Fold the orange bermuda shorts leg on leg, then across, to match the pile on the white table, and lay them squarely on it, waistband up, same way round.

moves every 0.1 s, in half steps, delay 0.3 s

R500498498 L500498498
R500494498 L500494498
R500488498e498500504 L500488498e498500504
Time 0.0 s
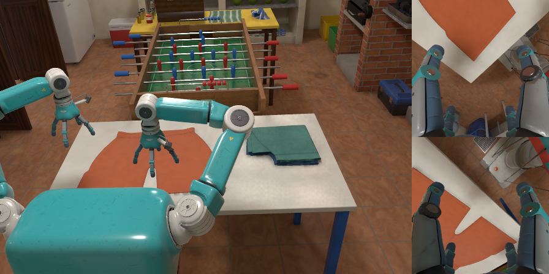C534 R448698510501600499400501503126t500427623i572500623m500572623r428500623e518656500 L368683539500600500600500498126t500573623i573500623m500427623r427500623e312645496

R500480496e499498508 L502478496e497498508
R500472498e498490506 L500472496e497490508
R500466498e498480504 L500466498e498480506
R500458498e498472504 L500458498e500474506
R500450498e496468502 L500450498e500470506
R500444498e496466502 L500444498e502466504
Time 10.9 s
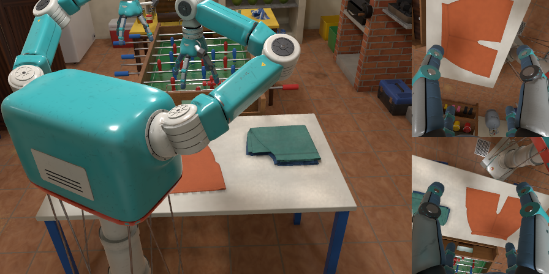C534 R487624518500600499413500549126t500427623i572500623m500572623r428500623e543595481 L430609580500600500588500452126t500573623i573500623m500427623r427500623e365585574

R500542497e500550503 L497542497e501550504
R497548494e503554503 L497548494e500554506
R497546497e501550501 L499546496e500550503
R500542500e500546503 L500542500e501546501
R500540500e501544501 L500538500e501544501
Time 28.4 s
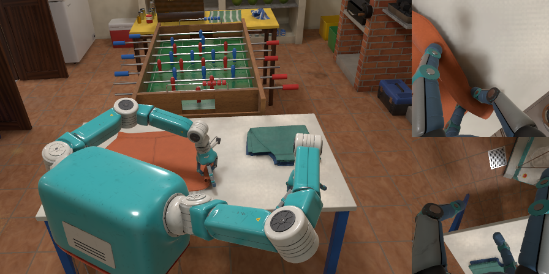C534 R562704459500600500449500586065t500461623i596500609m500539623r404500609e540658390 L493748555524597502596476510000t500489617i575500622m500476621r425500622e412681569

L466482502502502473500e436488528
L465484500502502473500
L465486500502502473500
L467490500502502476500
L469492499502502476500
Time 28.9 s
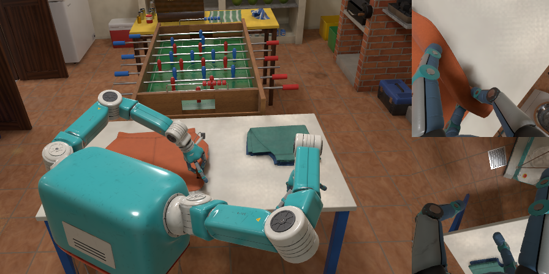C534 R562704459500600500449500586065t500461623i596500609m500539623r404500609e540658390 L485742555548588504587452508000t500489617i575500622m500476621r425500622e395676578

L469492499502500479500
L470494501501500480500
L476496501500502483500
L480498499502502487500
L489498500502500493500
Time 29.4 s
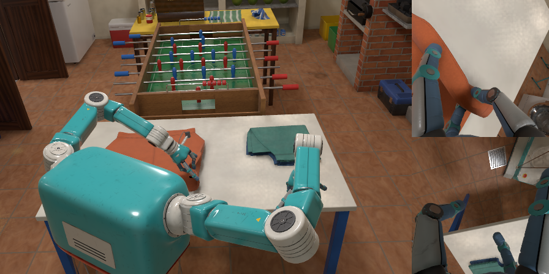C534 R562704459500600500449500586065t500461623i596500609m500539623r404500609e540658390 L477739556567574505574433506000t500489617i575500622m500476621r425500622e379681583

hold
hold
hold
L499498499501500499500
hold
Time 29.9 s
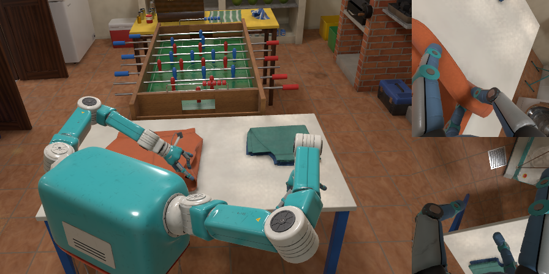C534 R562704459500600500449500586065t500461623i596500609m500539623r404500609e540658390 L473739556574567505567426505000t500489617i575500622m500476621r425500622e372686584

hold
hold
hold
hold
hold
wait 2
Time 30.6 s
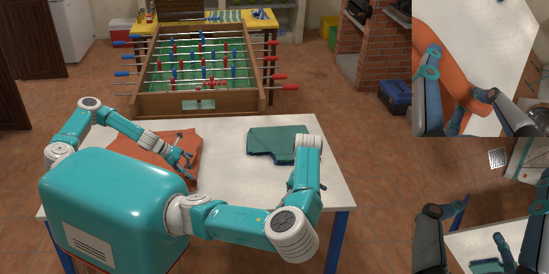C534 R562704459500600500449500586065t500461623i596500609m500539623r404500609e540658390 L473739556574567506567426505000t500489617i575500622m500476621r425500622e371687584

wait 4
R500498500 L501498499 B500500502
R500498503 B500500503
R498498504 L502496496 B501500506
R498498507500498500500 L502496496 B501500508
R500498508 L503498494500502500500 B501500510
R497496506500498500500 L503496492e506490500 B501501511
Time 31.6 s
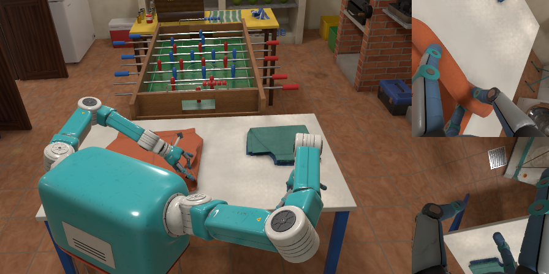C534 R562704460500600500449500586065t500461623i596500609m500539623r404500609e540658391 L473739556574567506567426505000t500489617i575500622m500476621r425500622e372687584

R497496506 L505496490500504500500e511492498 B501501512
R498498504 L508498490500504500500 B501501513
R498498504 L509498489500504500500 B501502513
R497498503500498500500 L512498487500504500500 B501503514
R497498503 L515496487500506500500 B501503516
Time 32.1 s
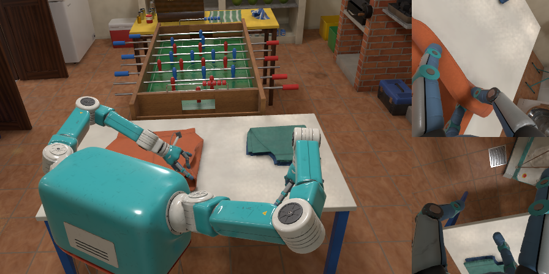C534 R562704468500600500445500583065t500461623i596500609m500539623r404500609e544659397 L472739557574567507567426506000t500489617i575500622m500476621r425500622e370685583

R497498505 L515496487500506500500 B502504517
R497496505 L514498486500506500500 B502504518
R497498505 L516498485500506500500 B502505518
R496498501 L518496484502508499500 B502506519
R496496501 L520496483502508499500 B502507518
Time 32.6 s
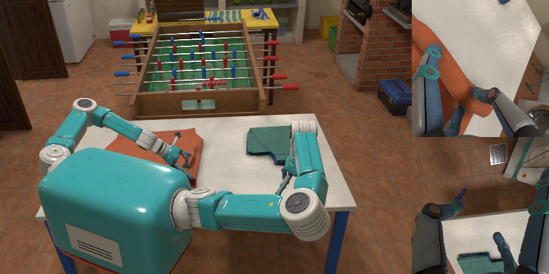C534 R562704478500600500439500579065t500461623i596500609m500539623r404500609e550659406 L471739557574567508567426507000t500489617i575500622m500476621r425500622e368686580

R496496501500498500500 L522498482500508500500e523494498 B501508518
R496498501e504504502 L522498480500508500500e528490498 B501508519
R496498501 L522496478500508500500 B500509522
R494498506 L520498480499508498500 B500510521
R495496503 L523496481500510500500 B500511524
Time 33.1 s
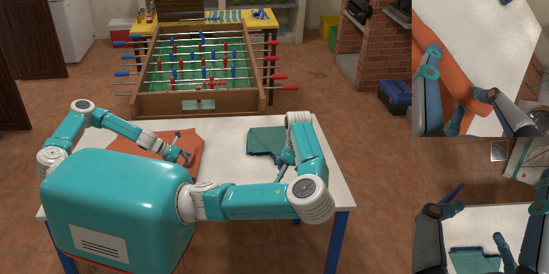C534 R561704491500600500433500574065t500461623i596500609m500539623r404500609e556659417 L471739558574567508567426507000t500489617i575500622m500476621r425500622e367685577

R493498504 L523498479500510500500 B500512523
L525498479500510500500 B499513522
R496498500 L526498477500510500500 B499514523
R495496498502498499500 L525496475500510500500 B499514525
R492496502 L523496479502508499500 B499515525
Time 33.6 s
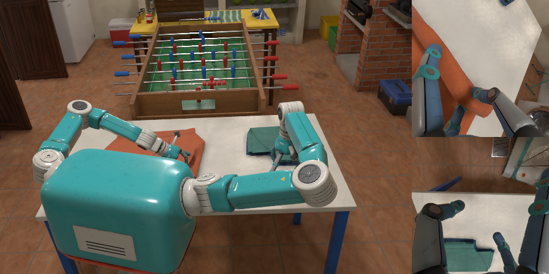C534 R558705506500600500427500568065t500461623i596500609m500539623r404500609e562660433 L471739558574567508567426507000t500489617i575500622m500476621r425500622e365684573

L525498479500510500500 B499516524
R496498500 L527496477500510500500e531488496 B499517525
R495498498 L527496477500510500500 B499518524
L525496477500510500500 B499519524
R495498498 L525498477500510500500 B499520523
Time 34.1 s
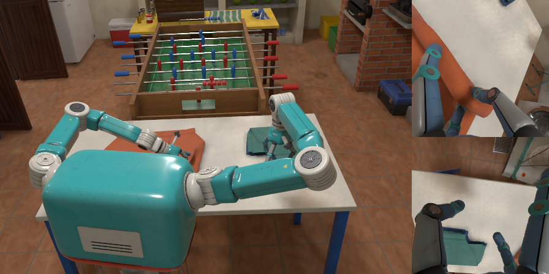C534 R554704520500600500420500560065t500461623i596500609m500539623r404500609e566660448 L471739558574567508567426507000t500489617i575500622m500476621r425500622e364684569

L526498478502510499500 B499521524
R497498497 L524498477502510499500 B500522524
R495496497 L522496478499508498500 B500523523
R496496499 L525498480499510498500 B500524519
R500498494500502500500 L529498477500510500500 B500525520
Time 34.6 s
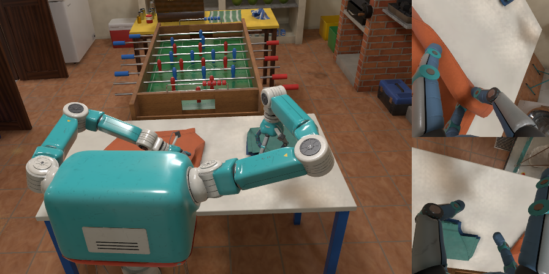C534 R549705533500600500415500552065t500461623i596500609m500539623r404500609e569660462 L471739558574567508567426507000t500489617i575500622m500476621r425500622e364682564

R498498492 L525496477500508500500 B500526521
L520496480500508500500 B500527520
R496498499 L518496483500508500500 B500527521
R495496497 L518498481500508500500 B501528520
L518498480500508500500 B501529519
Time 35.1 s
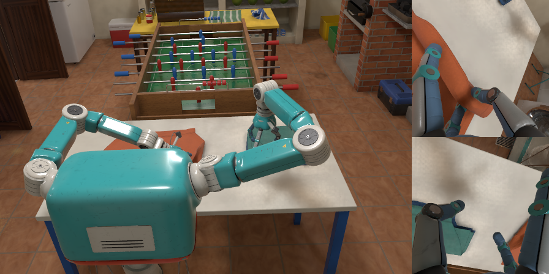C534 R544705543500600500412500547065t500461623i596500609m500539623r404500609e569660474 L472739557574567507566426507000t500489617i575500622m500476621r425500622e365681560

R497498496 L517496484500506500500 B501529518
L519496484502506500500 B501529521
R500498498 L515498485502504500500 B501529521
R499496496 L514498485500504500500 B502528520
L516496487500504500500 B502528520
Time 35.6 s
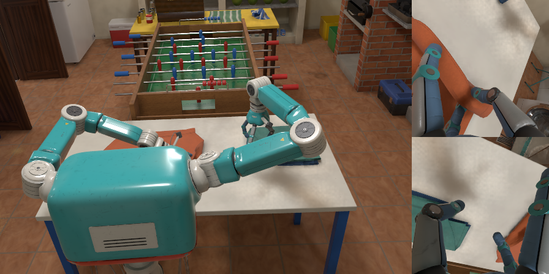C534 R539705550500600500409500542065t500461623i596500609m500539623r404500609e569660483 L472739557574567506567426506000t500489617i575500622m500476621r425500622e365680557

R503498495 L513496490500504500500 B502527516
R509496491500502500500 L516496485500504500500 B502527516
L514496486502504500500 B502527517
L509498493 B502527516
R501500496 L505498493500502500500 B502527516
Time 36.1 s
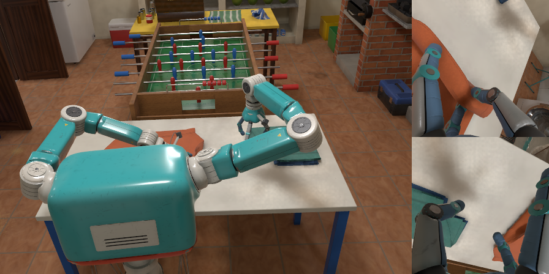C534 R536704554500600500408500539065t500461623i596500609m500539623r404500609e568660489 L473739556574567506567426506000t500489617i575500622m500476621r425500622e365680555

L505498493
R503498495 L503498495
R503498495 L503498495
hold
L501498496500502500500
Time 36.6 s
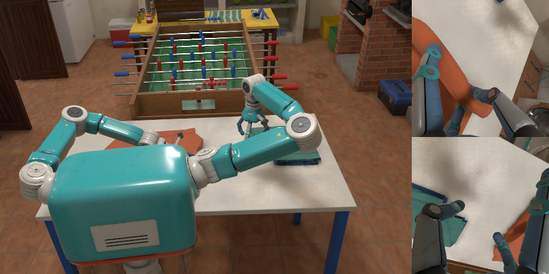C534 R535704555500600500408500538065t500461623i596500609m500539623r404500609e568660489 L474739555574567505567426505000t500489617i575500622m500476621r425500622e367680554

R502498498
hold
hold
L501498496
R504498497
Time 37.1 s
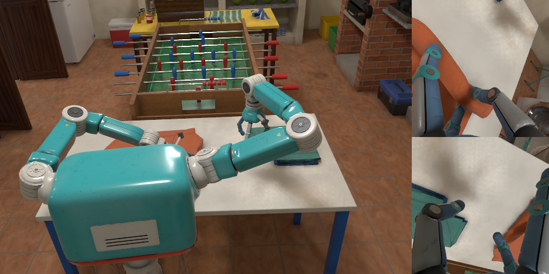C534 R536704554500600500408500538065t500461623i596500609m500539623r404500609e568660488 L474739555574567505567426504000t500489617i575500622m500476621r425500622e367680553

hold
R500498498 B500500500
hold
hold
R505496493 L503498494
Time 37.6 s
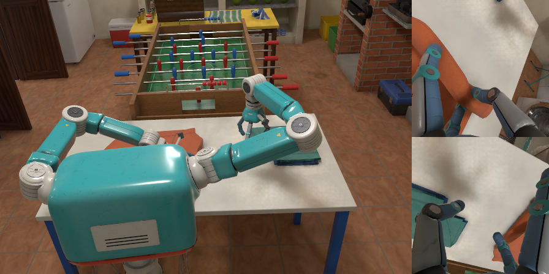C534 R536704554500600500408500538065t500461623i596500609m500539623r404500609e567660488 L474739555574567505567426504000t500489617i575500622m500476621r425500622e367680553

hold
R503498494
R501498496 L501496496
hold
R500500500 L503498496500502500500 B501500501
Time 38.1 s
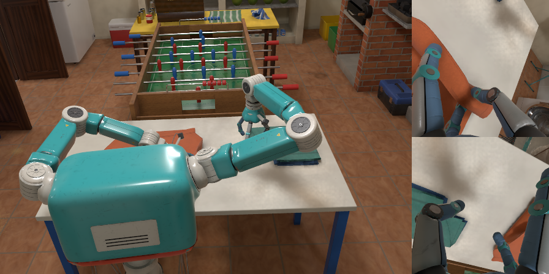C534 R536704554500600500407500538065t500461623i596500609m500539623r404500609e567659488 L474739555574567505567426504000t500489617i575500622m500476621r425500622e367680553

R499498504 L505498493 B501500505
R493498509500498500500 L505498493500502500500 B500500511
R488498516500496500500 L505498495 B499500518
R484498518500494500500 L505498495 B498500526
R482498518500494500500 L505498493500502500500 B499500528
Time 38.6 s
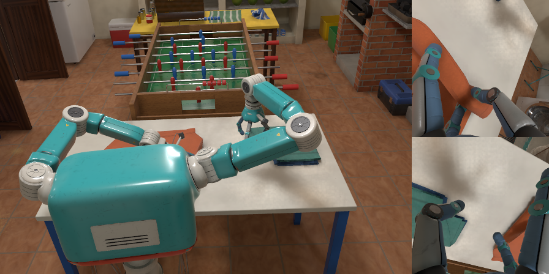C534 R535704555500600500407500538065t500461623i596500609m500539623r404500609e567660489 L475739555574567504567426504000t500489617i575500622m500476621r425500622e368680553

R487498513500496500500 L511498491500504500500 B499500528
R496498504 L519498488500506500500 B499500525
R502496494 L525498482502508500500 B500502522
R503496488 L523496481502508500500 B501503519
R504498490500502500500 L519498483500508500500 B500503516
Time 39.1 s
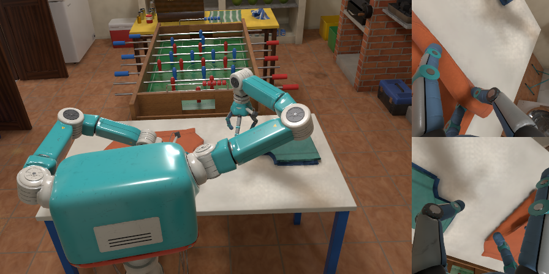C534 R525705568500600500404500526065t500461623i596500609m500539623r404500609e566661506 L471739557574567508566426507000t500489617i575500622m500476621r425500622e364680549

R508498488500504500500 L516498486500508500500 B500504513
R508498484 L512498486500506500500 B500505509
R508498486500502500500 L508498490500504500500
R510498486500504500500 L508498490
R510498490 L506498492500502500500
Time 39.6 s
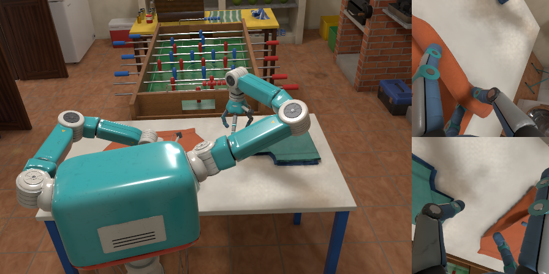C534 R521704571500600500403500523065t500461623i596500609m500539623r404500609e565661512 L473739556574567506567426506000t500489617i575500622m500476621r425500622e366680545

R506498494
L502498496
hold
hold
hold
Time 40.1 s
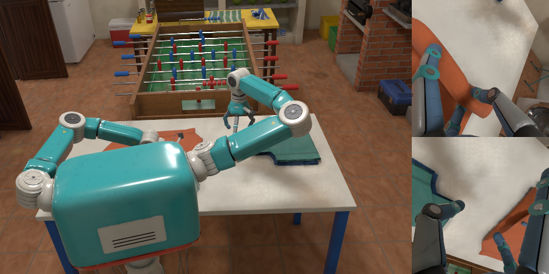C534 R523705568500600500403500525065t500461623i596500609m500539623r404500609e565660509 L474739555574567505567426504000t500489617i575500622m500476621r425500622e367681544

B500500500
R498498502
R490500514500498500500
R480502532500496500500
R474504542500496500500
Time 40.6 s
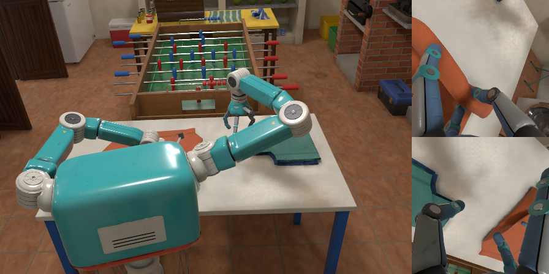C534 R523705568500600500403500525065t500461623i596500609m500539623r404500609e565660508 L474739554574567505567426505000t500489617i575500622m500476621r425500622e367681544

R470504544500496500500
R466506548500494500500
R464510554500494500500
R462512558502494500500
R460514558502492500500
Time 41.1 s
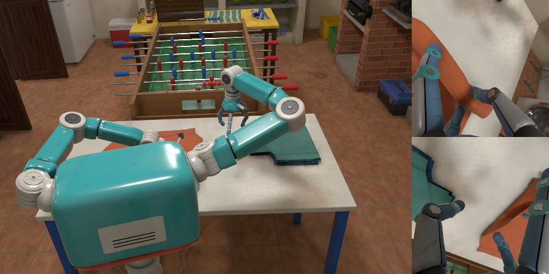C534 R516706578500600499402501521065t500461623i596500609m500539623r404500609e564663521 L474739555574567505567426504000t500489617i575500622m500476621r425500622e367681544

R458516560500492500500
R456520564500492500500
R454524566502492500500
R454526564502492500500e448522568
R454526564500492500500
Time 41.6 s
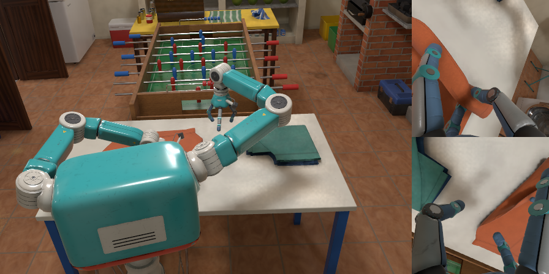C534 R506711595500600499401500515065t500461623i596500609m500539623r404500609e557670542 L474739555574567505567426505000t500489617i575500622m500476621r425500622e367681544

R454526564500492500500
R454532562502492500500
R454536560502490500500
R456538558502490500500
R456542558502492500500
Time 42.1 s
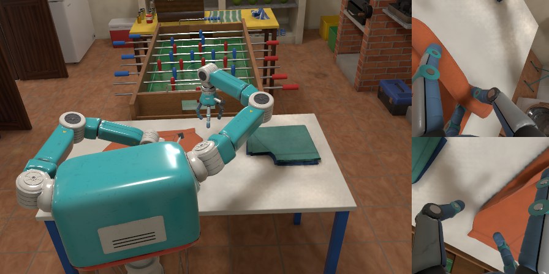C534 R493719613500600499400500507065t500461623i596500609m500539623r404500609e543676559 L474739555574567505567426505000t500489617i575500622m500476621r425500622e367681544

R458546554502492500500
R460546550502492500500
R462546548502492500500
R464546544500492500500
R468546540500494500500
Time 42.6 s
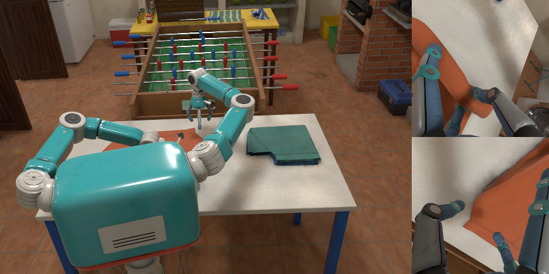C534 R481731629500600500400500498065t500461623i596500609m500539623r404500609e527683571 L474739555574567505567426505000t500489617i575500622m500476621r425500622e367681544

R470542536502494500500
R472538532502494500500
R474536528502494500500
R478534524
R484526516502496500500
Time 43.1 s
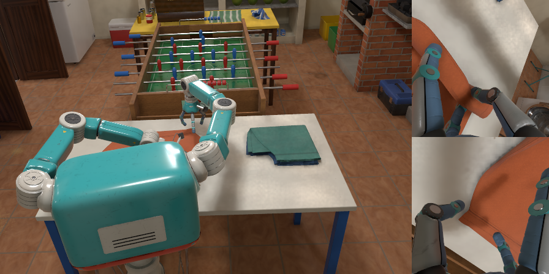C534 R472744641500600499400500492065t500461623i596500609m500539623r404500609e509690577 L474739555574567505567426505000t500489617i575500622m500476621r425500622e367681544

R492512506
hold
hold
hold
hold
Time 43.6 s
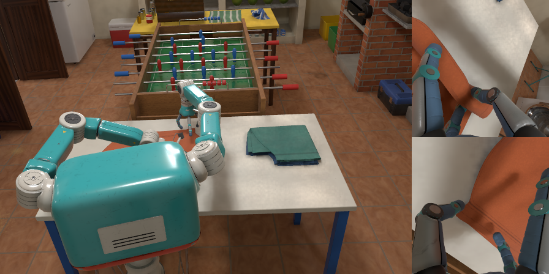C534 R467751647500600500401500488065t500461623i596500609m500539623r404500609e494694579 L474739555574567505567426505000t500489617i575500622m500476621r425500622e367681544

R502502494t500501500m500499500
R502508494t500507499m500490498
R502512492t500503500m500497500
R502514492t500508498i499500501m500488497r501500501
R502516494t500499501i500500499m500502501r500500499
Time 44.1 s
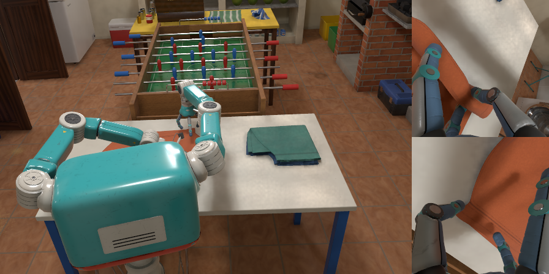C534 R467752647500600500401500488063t500461623i596500609m500538623r404500609e494694579 L474739555574567505567426505000t500489617i575500622m500476621r425500622e367681544

R502518494t500498501
R502516494t500497501
R502514494i502500498m500503500r498500498
R502512494i502500498r498500498
R502510492i502500498r498500498
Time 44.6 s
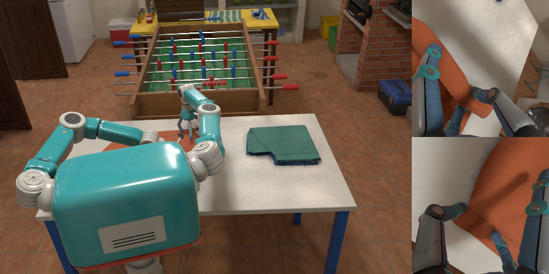C534 R467757647500600500401500489056t500465623i594500611m500534623r406500611e494696578 L474739555574567505567426505000t500489617i575500622m500476621r425500622e367681544

R502504492
Ri502500498r498500498
Ri502500498r498500498
Ri504500496r498500498
Rr498500498
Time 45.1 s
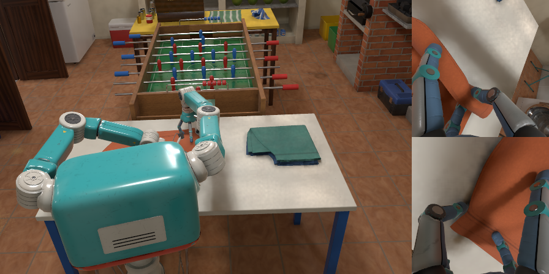C534 R467760647500600500401500489058t500465623i592500612m500536623r408500612e493698578 L474739555574567505567426505000t500489617i575500622m500476621r425500622e367681544

hold
R500500492
R500504492
R502504494
R502504494m500501501
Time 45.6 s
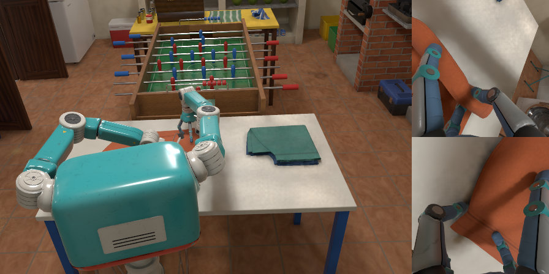C534 R467760647500600500401500488058t500465623i592500612m500536623r410500614e493698578 L474739555574567505567426505000t500489617i575500622m500476621r425500622e367681544

hold
Rm500502502
hold
Rt500505500m500497501r494500495
Rm500496501
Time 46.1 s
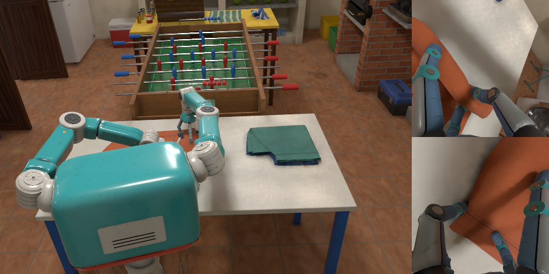C534 R467760647499600500401500488056t500465623i592500612m500534622r410500614e492698578 L474739555574567505567426504000t500489617i575500622m500476621r425500622e367681544

Rt500505500
R506504492t500505500m500496501r497500497
Rt500505500m500495500
Rt500505500
Rt500505500m500495500
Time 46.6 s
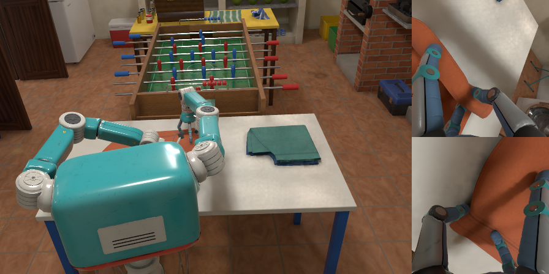C534 R467760647499600500401499488049t500470623i592500612m500532623r405500610e492698578 L474739555574567505567426504000t500489617i575500622m500476621r425500622e367681544

Rt500505500
Rt500505500m500500501
Rt500505500m500501500
Rt500506500
Rt500506500
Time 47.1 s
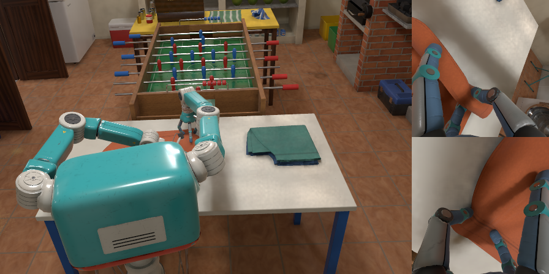C534 R467760647499600500401499488040t500477623i592500612m500530623r407500611e493698578 L474739555574567505567426504000t500489617i575500622m500476621r425500622e367681544

Rt500506500
Rt500506500m500501501
Rt500506500
Rt500506500
Rt500506499
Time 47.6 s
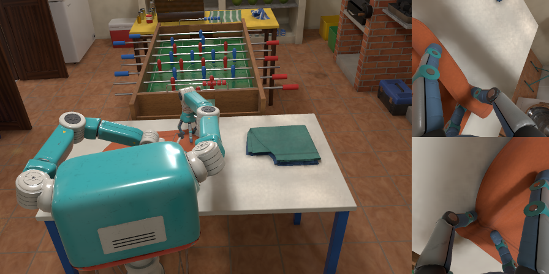C534 R467760647499600500401499488033t500485624i592500612m500532622r407500611e493699578 L474739555574567505567426504000t500489617i575500622m500476621r425500622e367681544

Rt500507499
Rt500506499
Rt500505500
Rt500505500
Rt500503499m500499500
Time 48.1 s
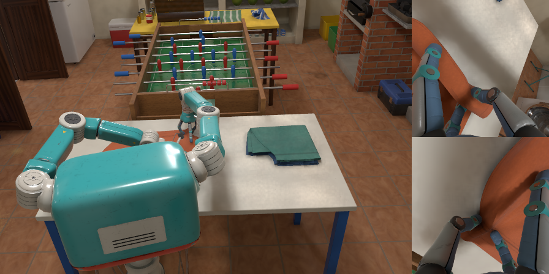C534 R467760647499600500401499488024t500494623i592500612m500532623r407500611e493699578 L474739555574567505567426504000t500489617i575500622m500476621r425500622e367681544

Rt500514490i502500498m500478493r498500498
Rt500524478i500500499m500461479r501500500
Rt500527471i497500502m500455467r503500503
Rt500523476i496500503m500461470r504500503
Rt500522478i497500502m500461471r504500503
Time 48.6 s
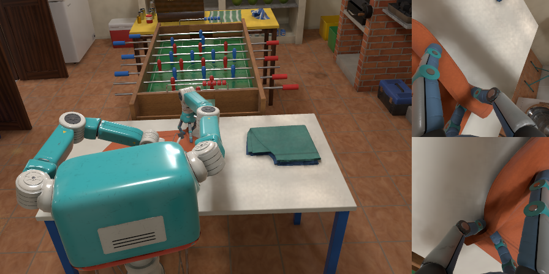C534 R467761647499600500401499488005t500506619i592500612m500524621r408500612e493699578 L474739555574567505567426505000t500489617i575500622m500476621r425500622e367681544

Ri499500501
Rr504500502
Rt500522477i501500500r502500501
Rr502500501
Rr505500503
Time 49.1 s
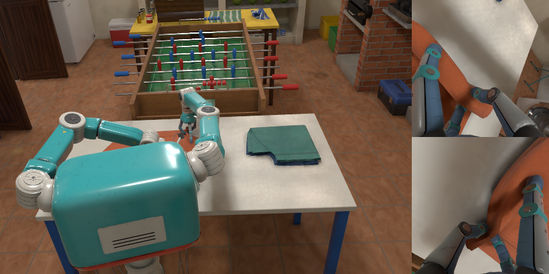C534 R467761647500600500401500488002t500508617i585500618m500523620r413500616e493699578 L474739555574567505567426504000t500489617i575500622m500476621r425500622e367681544

Ri498500501
Ri497500502
Ri497500502
hold
hold
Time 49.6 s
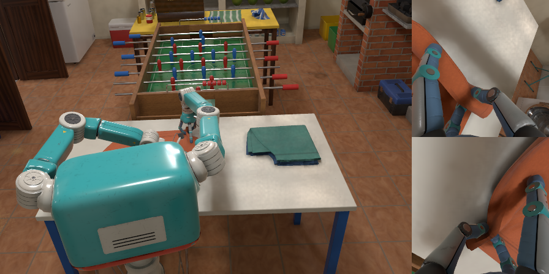C534 R467761647500600500401500488002t500508617i584500618m500523620r419500620e493699578 L474739555574567505567426504000t500489617i575500622m500476621r425500622e367681544

Rr501500500
Ri500500499
Rr501500500
Ri499500500r502500501
Ri495500502r503500501
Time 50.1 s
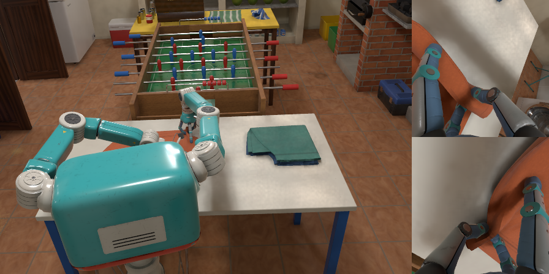C534 R467761647500600500401500488002t500508617i582500619m500523620r421500621e493699578 L474739555574567505567426504000t500489617i575500622m500476621r425500622e367681544

Ri494500503
Ri494500503
hold
hold
hold
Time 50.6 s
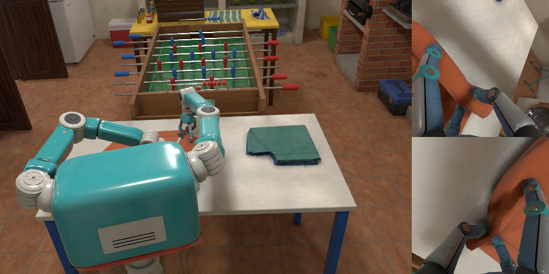C534 R467761647500600500401500488002t500508617i579500620m500523620r424500622e493699578 L474739555574567505567426504000t500489617i575500622m500476621r425500622e367681544

R500492494 L494494496
R498484494 L486490496500500502500
R494478494502500500500 L478486498
R494474492504500500500 L476486496500500502500
R492472492 L474484496500500504500
